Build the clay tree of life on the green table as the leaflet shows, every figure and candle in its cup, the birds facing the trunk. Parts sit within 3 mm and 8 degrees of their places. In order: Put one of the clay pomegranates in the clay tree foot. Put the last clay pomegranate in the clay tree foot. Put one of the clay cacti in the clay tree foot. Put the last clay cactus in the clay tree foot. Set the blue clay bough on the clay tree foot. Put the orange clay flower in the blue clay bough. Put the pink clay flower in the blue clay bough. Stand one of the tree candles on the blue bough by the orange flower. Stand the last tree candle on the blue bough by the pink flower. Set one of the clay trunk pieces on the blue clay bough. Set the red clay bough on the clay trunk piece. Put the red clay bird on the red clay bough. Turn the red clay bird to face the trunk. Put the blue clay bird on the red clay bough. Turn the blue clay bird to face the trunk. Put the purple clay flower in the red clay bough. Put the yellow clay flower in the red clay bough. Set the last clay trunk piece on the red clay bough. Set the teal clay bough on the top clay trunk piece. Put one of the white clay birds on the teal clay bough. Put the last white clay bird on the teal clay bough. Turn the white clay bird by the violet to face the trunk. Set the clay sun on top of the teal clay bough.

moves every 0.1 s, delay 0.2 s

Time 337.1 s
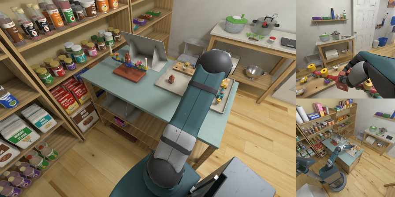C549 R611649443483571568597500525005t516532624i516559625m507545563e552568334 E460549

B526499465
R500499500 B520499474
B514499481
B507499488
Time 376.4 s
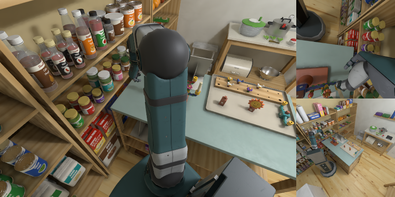C549 R496634402549574546425563479028t515517625i516576626m507543574e510543307 E460549

B487500529
R500500499 B483499538
R499500499 B479499547
B475499554
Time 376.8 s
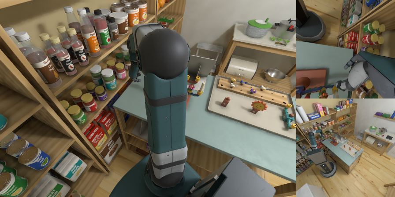C549 R496634402549574546425563479028t515517625i516576626m507543574e511543307 E460549

B472499561
B469498568
B467498574
B465498577
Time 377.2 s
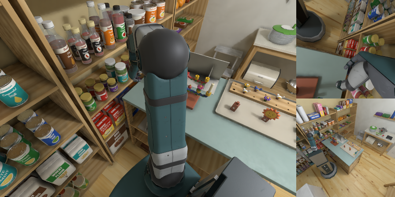C549 R496634402549574546425563479028t515517625i516576626m507543574e510543307 E460549

R500500500 B463497580
B462497583
B462497582
B463497581
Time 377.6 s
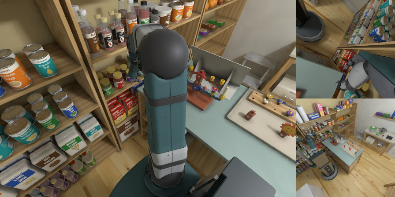C549 R496634402549574546425563479028t515517625i516576626m507543574e511543307 E460549

B464497580
B465497577
B467497572
B469498567
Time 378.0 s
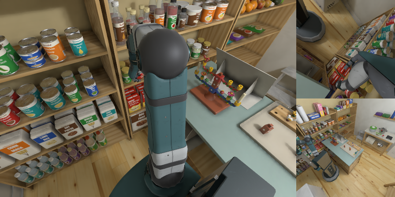C549 R496634402549574546425563479028t515517625i516576626m507543574e510543307 E460549

B472498560
B475498553
R500500500 B479499545
B483499536
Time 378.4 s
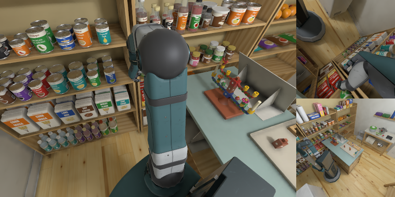C549 R496634402549574546425563479028t515517625i516576626m507543574e510543306 E460549

R500500501 B488499529
R500500501 B492499520
hold
R501500501 B499499494
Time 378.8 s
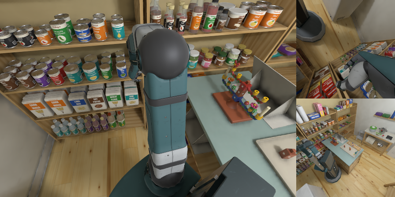C549 R496634402549574546425563479028t515517625i516576626m507543574e510543307 E460549

B500499476
B500499458
R501500500 B500499447
B500499447
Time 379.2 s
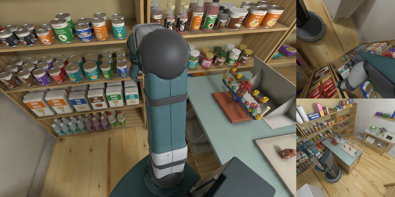C549 R496634402549574546425563479028t515517625i516576626m507543574e511543307 E460549

B500499455
B500499472
hold
R499500500 B500499499
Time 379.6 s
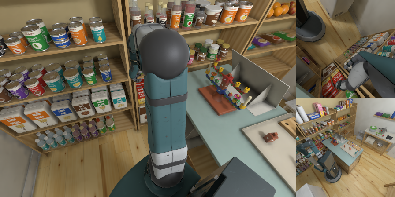C549 R496634402549574546425563479028t515517625i516576626m507543574e510543307 E460549

B500499499
R500500500 B500499497
B500499494
B500499492
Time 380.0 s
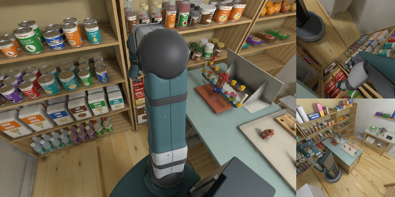C549 R496634402549574546425563479028t515517625i516576626m507543574e510543307 E460549

B499499491
B499499490
B500499487
B500499486
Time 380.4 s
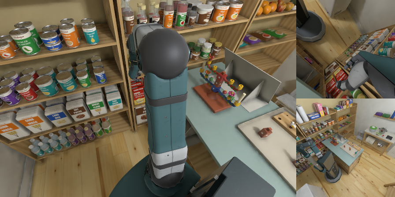C549 R496634402549574546425563479028t515517625i516576626m507543574e511543307 E460549

B500499487
B500499486
B500499484
B500499484
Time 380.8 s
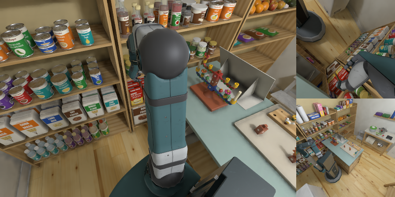C549 R496634402549574546425563479028t515517625i516576626m507543574e510543307 E460549

B500499483
B500499483
B500499482
B500499482
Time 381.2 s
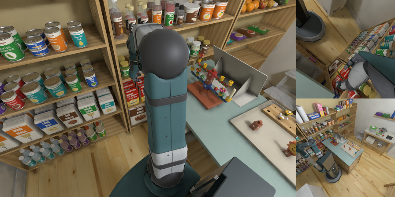C549 R496634402549574546425563479028t515517625i516576626m507543574e511543307 E460549

B499499482
B499499482
B500499481
B500499482
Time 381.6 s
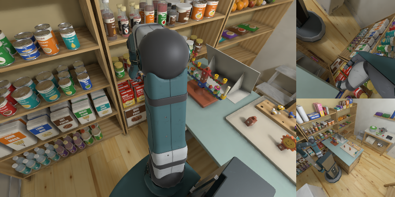C549 R496634402549574546425563479028t515517625i516576626m507543574e510543307 E460549

B500499484
B499499484
B499499484
B500499484
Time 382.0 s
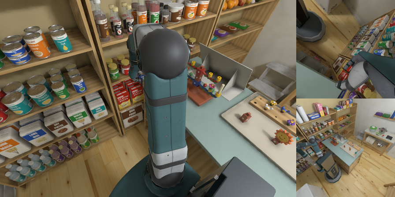C549 R496634402549574546425563479028t515517625i516576626m507543574e511543307 E460549

B500499485
B500499488
B499499489
B500499490
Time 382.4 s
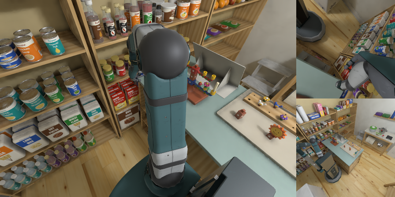C549 R496634402549574546425563479028t515517625i516576626m507543574e510543307 E460549

B500499491
B500499493
B499499494
B500499495
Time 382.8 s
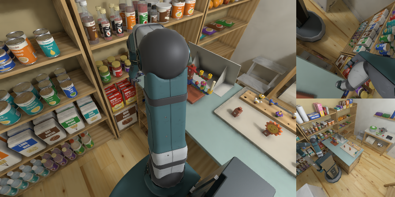C549 R496634402549574546425563479028t515517625i516576626m507543574e510543308 E460549

B500499496
hold
hold
hold
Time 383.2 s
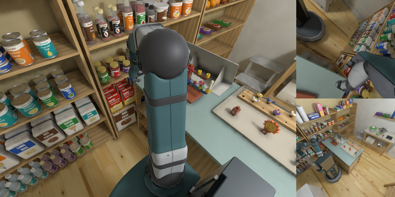C549 R496634402549574546425563479028t515517625i516576626m507543574e510543307 E460549

hold
B500500500
hold
hold
hold
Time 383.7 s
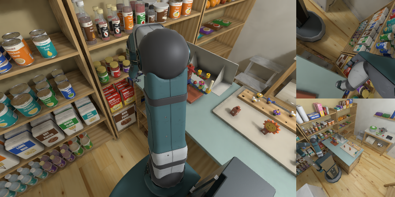C549 R496634402549574546425563479028t515517625i516576626m507543574e510543307 E460549

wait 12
B500500497
B500500492
B500500485
B500500478
B500500471
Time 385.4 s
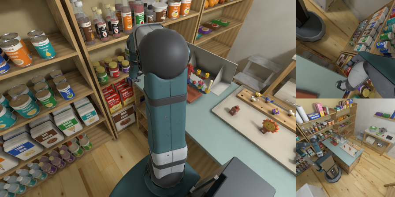C549 R496634402549574546425563479028t515517625i516576626m507543574e510543307 E460549

R501500500 B500500464
B500500458
B500500452
B500500446
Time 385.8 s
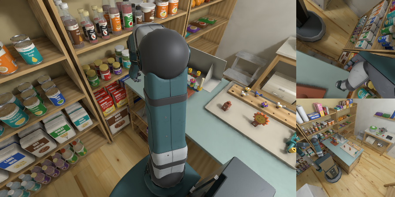C549 R497634402549574546425563479028t515517625i516576626m507543574e510543307 E460549

B499500441
R501500501 B499500436
B500500431
B500500427
